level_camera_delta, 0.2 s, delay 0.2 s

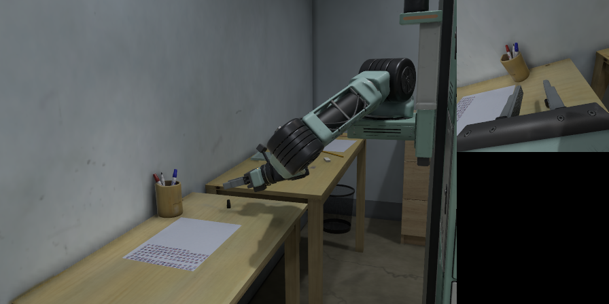R -15 411 1345, -92 29 26, 31 12 94, 42. Camera 498, -1 22 98, 100 5 0

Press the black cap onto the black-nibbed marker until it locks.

R548524496510503486500
